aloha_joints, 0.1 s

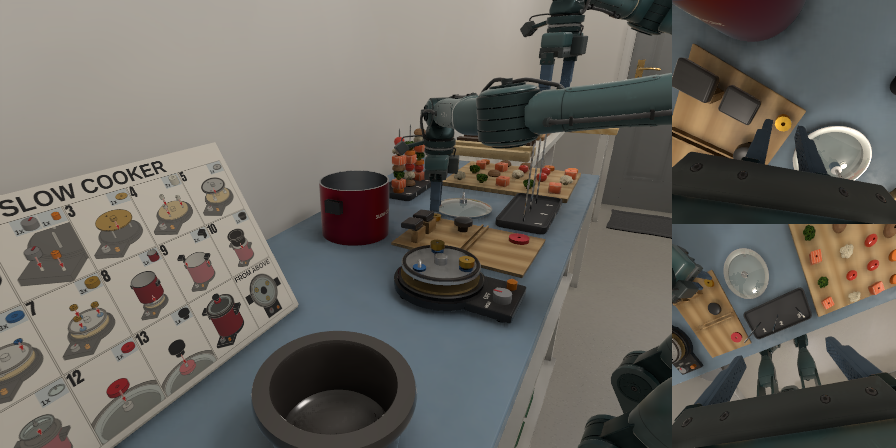R joints 111 27 -87 99 -69 99 -106, 415 -73 286, 0 0 -100, 0 -100 0, 110. L joints 82 20 -90 64 84 -84 70, 574 131 51, 0 2 -100, 45 -90 -2, 32. Torso joints 413. Base. Camera 73 949 399, 66 -64 -38, -71 -70 -4
[1.423, 0.357, -1.574, 1.112, 1.459, -1.472, 1.224, 0.29, 1.937, 0.472, -1.525, 1.728, -1.211, 1.724, -1.849, 1.00, 0.413, 0.000, 0.000, 0.000]

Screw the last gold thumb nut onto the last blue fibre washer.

[1.411, 0.357, -1.576, 1.116, 1.451, -1.462, 1.245, 0.29, 1.937, 0.471, -1.525, 1.728, -1.211, 1.724, -1.849, 1.00, 0.413, 0.000, 0.000, 0.000]
